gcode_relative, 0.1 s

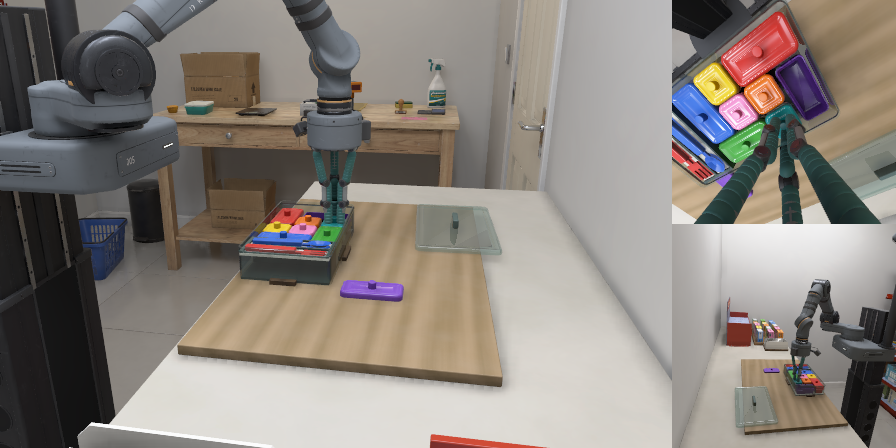R 454 179 72, 0 1 -100, -18 98 1, 11. Base. Camera 644 -830 409, -17 93 -33, 98 18 0

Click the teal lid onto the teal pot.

G91 G1 X0.0 Y0.0 Z1.0 A0.0 B0.0 C0.0 S26.2
